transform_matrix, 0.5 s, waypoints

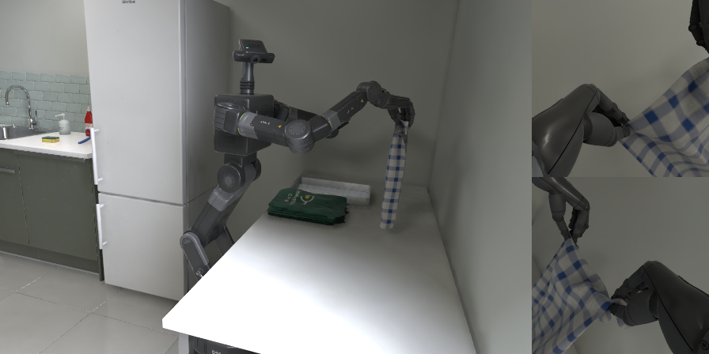R 659 18 1280, 36 34 -87, 64 59 50, 0, tips 15 36 125, 21 50 125, 3 51 127, -13 47 121, -27 49 109. L 661 221 1276, 48 -12 -87, -84 21 -50, 0, tips 14 -36 126, 21 -50 125, 3 -51 126, -12 -47 121, -28 -49 109. Base. Camera 722 -1567 1450, -36 90 -26, 92 38 4
right matrix: -0.680 0.637 0.363 0.659 0.733 0.590 0.338 0.018 0.001 0.496 -0.868 1.280; gripper: 0.000; thumb: 0.015 0.036 0.125; index: 0.021 0.050 0.125; middle: 0.003 0.051 0.127; ring: -0.013 0.047 0.121; little: -0.027 0.049 0.109
left matrix: -0.239 -0.844 0.481 0.661 -0.971 0.206 -0.121 0.221 0.003 -0.496 -0.868 1.276; gripper: 0.000; thumb: 0.014 -0.036 0.126; index: 0.021 -0.050 0.125; middle: 0.003 -0.051 0.126; ring: -0.012 -0.047 0.121; little: -0.028 -0.049 0.109
base: 0.000 0.000 0.000

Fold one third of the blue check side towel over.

right matrix: -0.823 0.494 0.281 0.659 0.568 0.712 0.413 0.006 0.004 0.499 -0.866 1.309; thumb: 0.017 0.057 0.117; index: 0.020 0.039 0.121; middle: 0.004 0.044 0.123; ring: -0.013 0.047 0.122; little: -0.027 0.050 0.109
left matrix: -0.239 -0.841 0.485 0.655 -0.971 0.207 -0.120 0.213 0.001 -0.499 -0.866 1.284; thumb: 0.017 -0.060 0.117; index: 0.020 -0.038 0.121; middle: 0.004 -0.045 0.123; little: -0.028 -0.050 0.109
